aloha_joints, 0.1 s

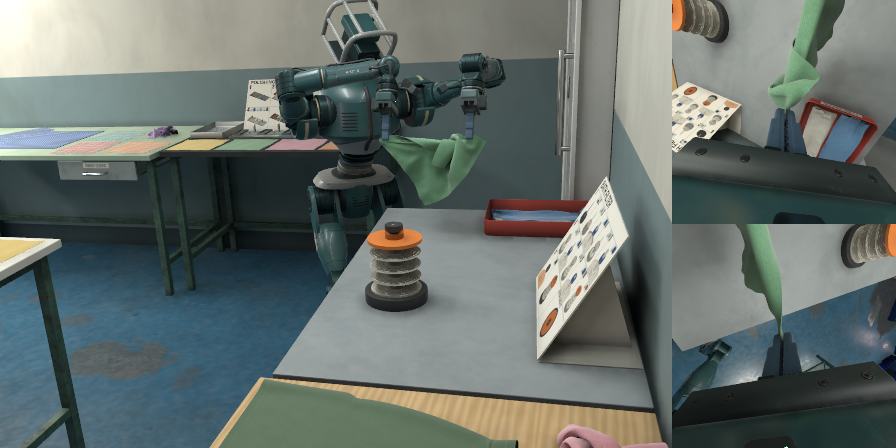R joints 116 16 -91 91 91 -102 12, 487 -57 295, 35 -21 -91, 79 -46 41, 2. L joints 113 31 -98 71 104 -77 -81, 614 152 297, 35 -22 -91, -78 47 -41, 2. Torso joints 322. Base. Camera 2468 -714 712, -92 23 -31, 26 96 -6
[1.980, 0.543, -1.706, 1.242, 1.813, -1.336, -1.410, 0.02, 2.019, 0.287, -1.591, 1.591, 1.595, -1.772, 0.216, 0.02, 0.322, 0.000, 0.000, 0.000]

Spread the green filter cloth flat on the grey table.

[1.975, 0.556, -1.703, 1.256, 1.812, -1.324, -1.387, 0.03, 2.026, 0.285, -1.591, 1.597, 1.583, -1.772, 0.204, 0.03, 0.322, 0.000, 0.000, 0.000]
